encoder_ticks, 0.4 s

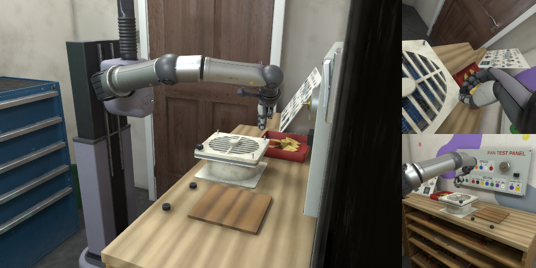R joints 109 14 52 42 -16 -81 -85, 588 -40 150, -3 -1 -100, -17 99 0, 15, tips 11 26 104, 20 53 105, 5 54 105, -9 36 47. Torso joints 696. Base. Camera 777 -1035 463, -36 87 -33, 92 38 0
3287,2210,2643,2523,1861,1130,1080,15,11,26,104,20,53,105,5,54,105,-9,36,47,696,0,0,2048

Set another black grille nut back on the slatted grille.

3266,2183,2644,2505,1864,1168,1083,0,13,33,102,19,50,104,5,49,103,-9,36,47,696,0,0,2048
